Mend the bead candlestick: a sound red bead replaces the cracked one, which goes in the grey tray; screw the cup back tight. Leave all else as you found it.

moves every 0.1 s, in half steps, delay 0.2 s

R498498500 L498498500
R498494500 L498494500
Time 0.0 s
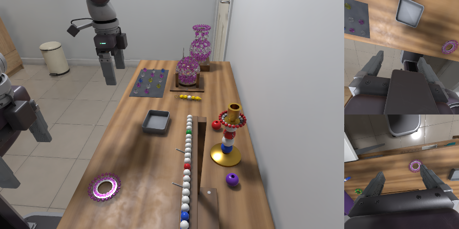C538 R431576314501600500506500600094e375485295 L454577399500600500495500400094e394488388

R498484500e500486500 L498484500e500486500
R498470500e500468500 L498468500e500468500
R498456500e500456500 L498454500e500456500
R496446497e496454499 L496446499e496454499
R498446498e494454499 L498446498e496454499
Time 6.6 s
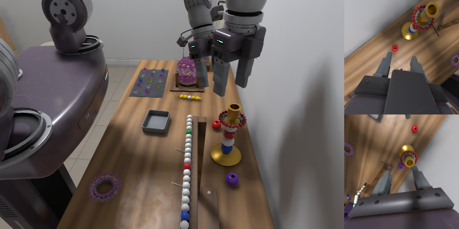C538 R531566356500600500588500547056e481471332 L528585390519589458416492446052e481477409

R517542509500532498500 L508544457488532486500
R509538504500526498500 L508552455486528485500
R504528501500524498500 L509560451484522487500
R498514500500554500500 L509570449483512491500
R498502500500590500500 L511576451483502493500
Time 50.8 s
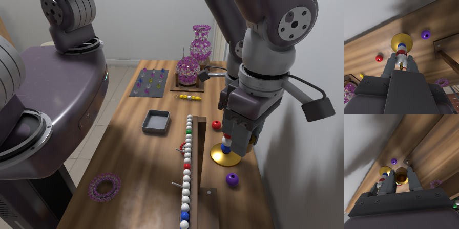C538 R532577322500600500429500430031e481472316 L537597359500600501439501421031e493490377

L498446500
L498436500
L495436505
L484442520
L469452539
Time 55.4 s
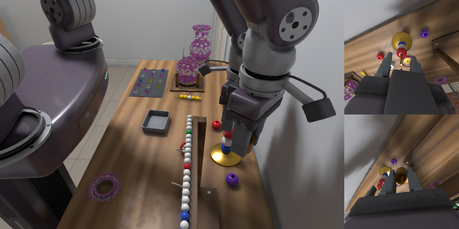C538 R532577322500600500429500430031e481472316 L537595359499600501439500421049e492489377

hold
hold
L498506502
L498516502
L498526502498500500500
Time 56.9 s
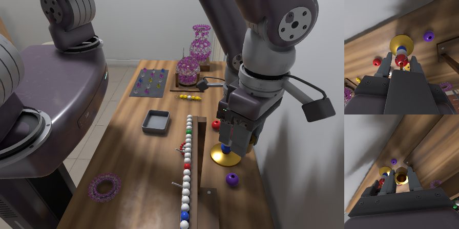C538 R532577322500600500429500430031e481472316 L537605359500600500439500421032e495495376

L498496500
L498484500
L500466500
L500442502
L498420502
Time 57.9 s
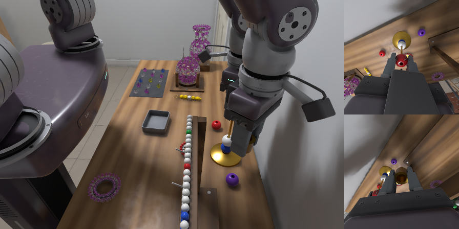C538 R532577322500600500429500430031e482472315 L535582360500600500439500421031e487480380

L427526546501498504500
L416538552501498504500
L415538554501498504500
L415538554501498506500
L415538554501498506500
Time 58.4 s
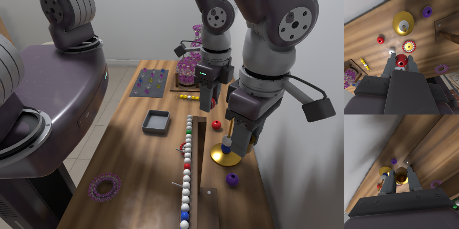C538 R532577322500600500429500430031e482472315 L518588371497600500440499420031e482474384

L415538556501498506500
L415538554501498504500
L413538554501498504500
L415538554501498504500
L424544549501498504500
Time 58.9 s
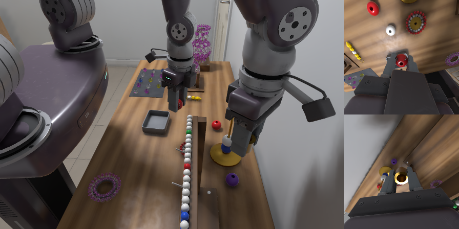C538 R532577322500600500429500430031e482472315 L496599385493600500442496419031e481475390

L433550543503498505500
L454548528
Re500498500 L476536512e503536507
L489520502e496522501
Le498506502
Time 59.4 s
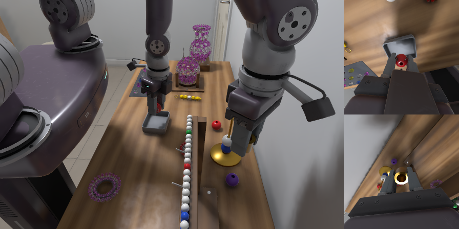C538 R532577322500600500429500430031e482472316 L482611394490599502443495418031e485484393

L498498500
hold
hold
hold
hold
L500512500
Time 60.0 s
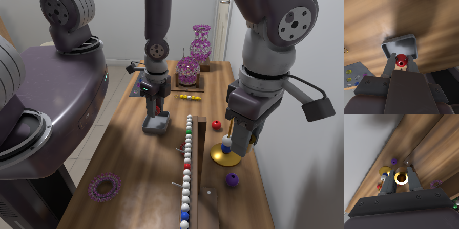C538 R532577322500600500429500430031e482472316 L482611394490599501443495418031e485485393

L504526503
L502538502
L500542502
L498534500
L498520500
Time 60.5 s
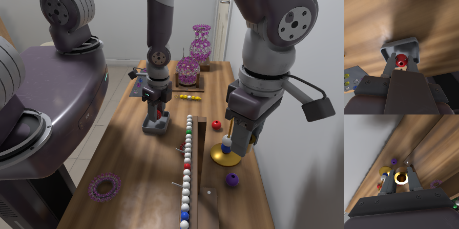C538 R532577322500600500429500430031e482472316 L483619394490599501443495418031e486493394

L498508500
hold
hold
hold
L498498500500500500510
L498498500500500500509
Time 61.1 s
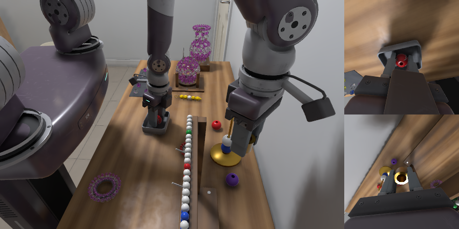C538 R532577322500600500429500430031e482472316 L483622394490599501443495418031e485496394

hold
hold
L498492502
L498478500
L502456500
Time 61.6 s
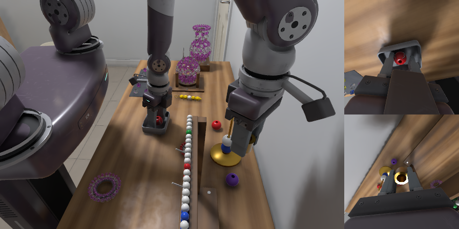C538 R532577322500600500429500430031e482472316 L483621394490599501443495418040e486495394

L502432498
L519432497498500498510e481436505
L550450493498502498500e483458505
L579472492499502496500e499484504
L595486491499502494500
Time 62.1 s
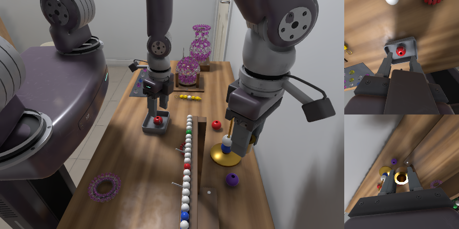C538 R531577322500600500429500430031e482473315 L488608394491600501443496418050e483482395

L599498489499502494500
L601500490499504494500
L599504489499504494500
L599506489499502494500
L595516491499502494500
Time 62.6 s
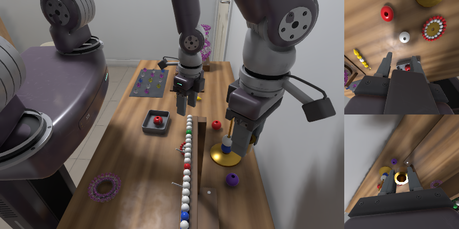C538 R532577322500600500429500430031e482472316 L514606391496600500440498420050e489486395

L587528491499502492500
L566536494
L535534496
L513524498
hold
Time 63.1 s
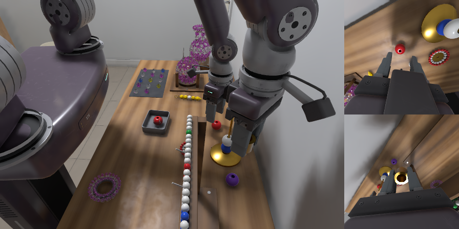C538 R532577322500600500429500430031e481472316 L533613389499600500439500420050e498497394

hold
hold
hold
L500506500
L502516500
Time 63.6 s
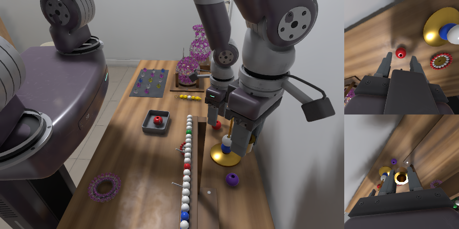C538 R532577322500600500429500430031e481472316 L534615389500600500439500420050e498498394

L502528502
L500532502
L498530502
L500522500
L498512500
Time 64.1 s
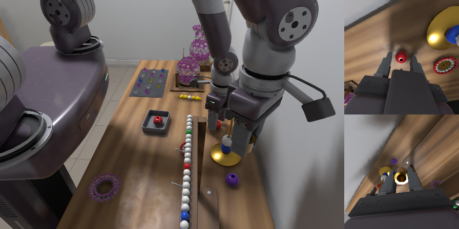C538 R532577322500600500429500430031e481472316 L534622389500600500439500420050e500504394

L498504500
hold
hold
L500498500500500500471
hold
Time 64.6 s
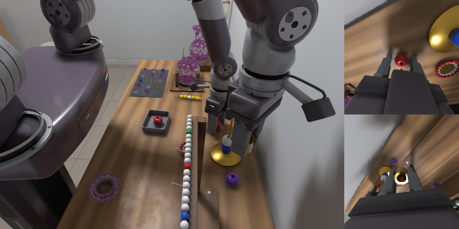C538 R532577322500600500429500430031e481472316 L534624389500600500439500420050e501506394

L498498500
hold
L498496500
L498484500
L498466502
L498438500
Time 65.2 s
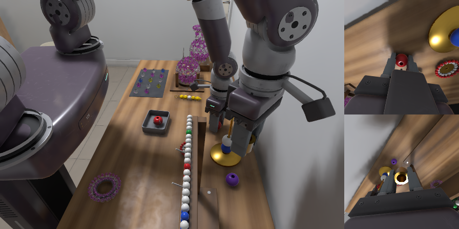C538 R532577322500600500429500430031e481472316 L534623389500600500439500420031e501505394

L498416500
L500400500
L498398498
L500398490
L502400478
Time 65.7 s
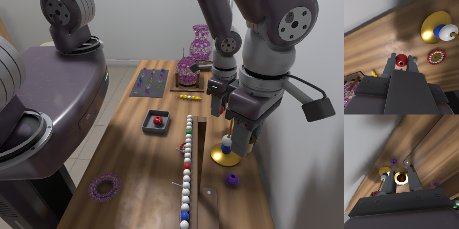C538 R532577322500600500429500430031e481472315 L534602389500600500439500420031e493489395

L502412456
L504426434
L505448414
L507472404
L506494408
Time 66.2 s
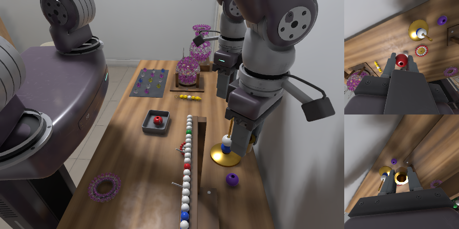C538 R532577322500600500429500430031e482472316 L535581376500600501440501420031e485478389

L504508421498502500500
L501518449
L498524475
L497516493
L498506500
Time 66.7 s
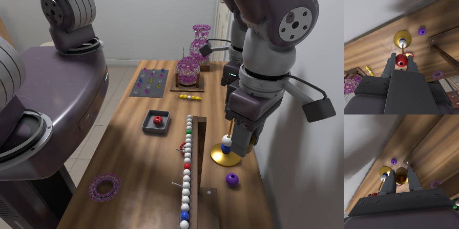C538 R532577322500600500429500430031e482472316 L537583359500600500439500421031e487483380

hold
hold
L498504502
L498510502
L498516502
L498518500
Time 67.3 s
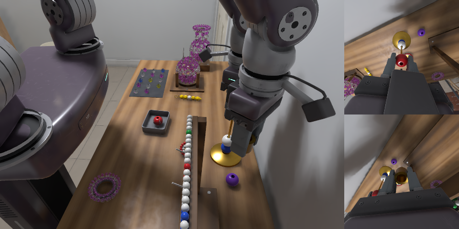C538 R532577322500600500429500430031e481472316 L536585359500600500439500421031e487484379

L498526500
L498534502
L498544502
L498550502
L498548502
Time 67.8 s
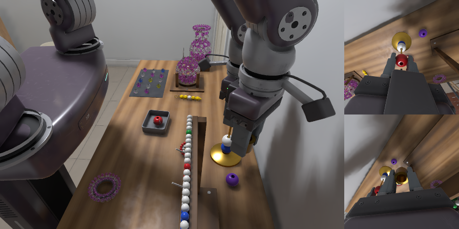C538 R532577322500600500429500430031e481472316 L537592359500600500439500421031e490489378

L498542502
L498530502
L496520501
hold
L498502500
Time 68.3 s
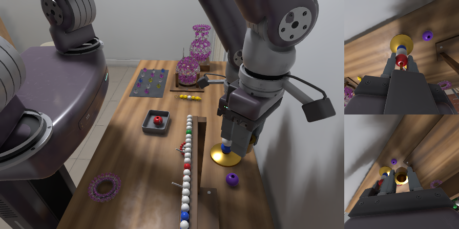C538 R532577322500600500429500430031e481472316 L537604359500600500439500421031e493496377

hold
hold
L498498502500500500518
hold
hold
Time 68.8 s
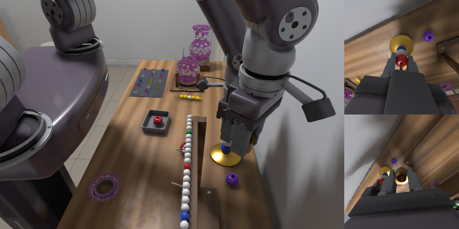C538 R532577322500600500429500430031e481472316 L537605359500600500439500421042e494496377

hold
L498496502
L498484500
L498468500
L498440500
L498416502
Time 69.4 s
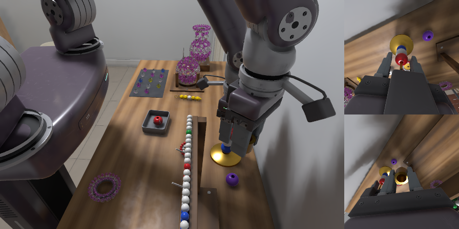C538 R532577322500600500429500430031e481472316 L537602359500600500439500421049e493494377

L495408507
L487416516
L471442539
L450474562
L440502577
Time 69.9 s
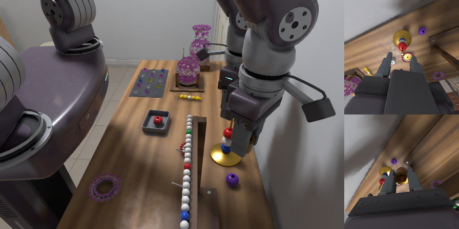C538 R532577322500600500429500430031e482472315 L534582363500600500439500421049e484480382

L437520578
L443542571
L450560562
L463578546
L474590532
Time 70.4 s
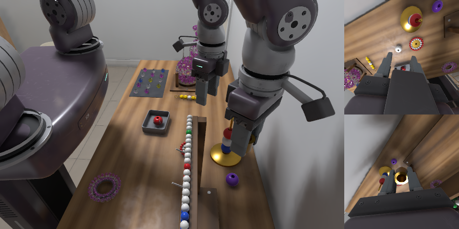C538 R531577322500600500429500430031e482472315 L519590381500600499439500421049e481476391

L485594518
L493588507
L496568501
L496542501
L498520500
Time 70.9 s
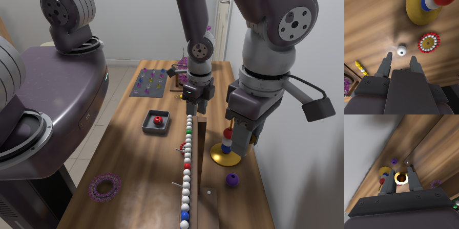C538 R532577322500600500429500430031e481472315 L516612385499600500439499421049e491491390

L500506500500498498500
hold
hold
L498506500
L498514502
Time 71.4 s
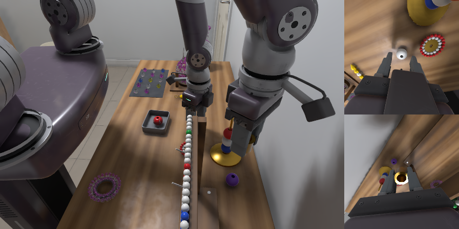C538 R532577322500600500429500430031e482472315 L516615385500600500440500420049e492493390

L496526501
L496532501
L498530500
L500520500
L498512500
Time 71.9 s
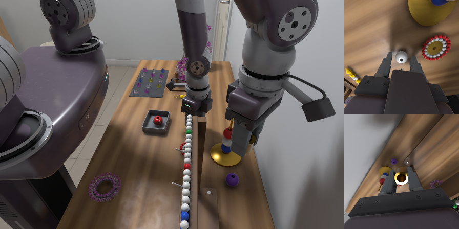C538 R532577322500600500429500430031e481472315 L516622385500600500440500420049e495499389

hold
hold
L498498502500502500472
hold
hold
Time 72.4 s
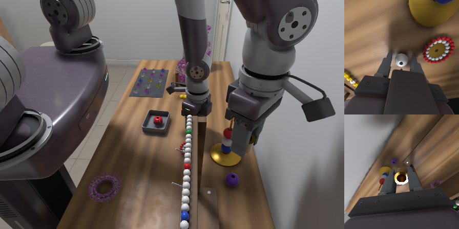C538 R532577322500600500429500430031e481472315 L516624385500600500439500421045e495500389

hold
L500496500
L498484500
L498466500
L498438500
L498412500
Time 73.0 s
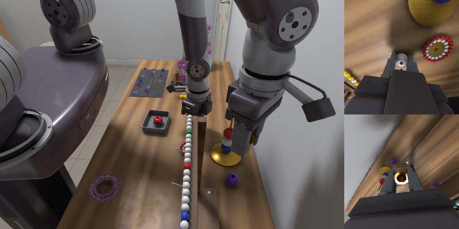C538 R532577322500600500429500430031e482472315 L516620385500600500439500421031e494497390

L500398498
L501394496
L508394489
L516400477
L532414457
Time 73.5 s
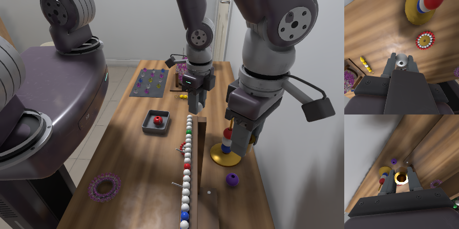C538 R532577322500600500429500430031e482472315 L517595384501600500439500421031e482478392

L545432441
L555456429
L561476421
L556496423
L549508432
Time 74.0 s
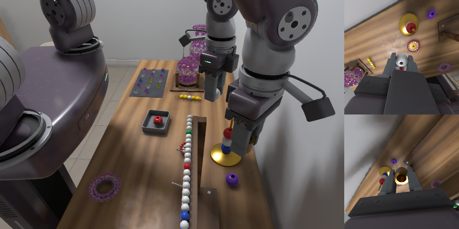C538 R532577322500600500429500430031e482472316 L529580369499600501439500421031e481476385

L530518457
L516524478
L503518494
hold
hold
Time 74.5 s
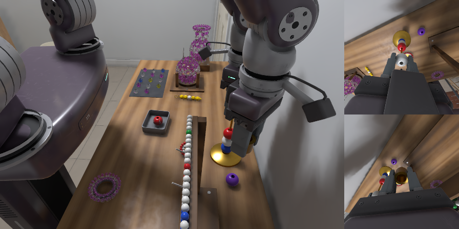C538 R532577322500600500429500430031e481472316 L536584359500600501439500421031e487484379

hold
L500504502
L500510500
L500514500
L498518502
L498524502
